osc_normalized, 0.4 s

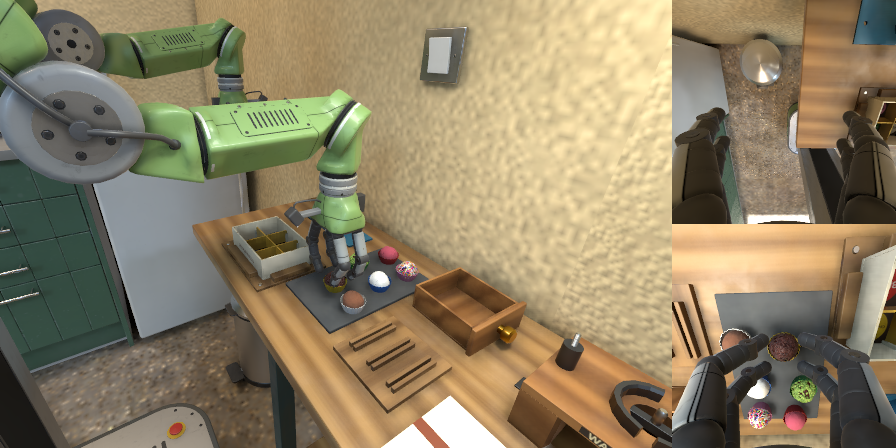R 449 -173 47, 0 0 -100, 0 100 0, 31, tips 18 -24 146, 18 23 146, -18 23 146, -18 -23 147. L 445 277 157, 0 -1 -100, 0 -100 1, 126, tips 18 74 147, 18 -74 147, -18 -74 147, -18 74 147. Base. Camera 161 -583 388, 51 73 -45, 83 -56 3

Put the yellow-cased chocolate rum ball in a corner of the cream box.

[0.002, 0.003, -0.049, 0.000, 0.000, 0.000, 0.51, 0.000, 0.000, 0.000, 0.000, 0.000, 0.000, 0.000, 0.000, 0.000, 0.000, 0.000, 0.000, 0.000, 0.000, 0.000, 0.000, 0.000, 0.000, -1.00, 0.000, 0.000, 0.000, 0.000, 0.000, 0.000, 0.000, 0.000, 0.000, 0.000, 0.000, 0.000, 0.000, 0.000, 0.000]
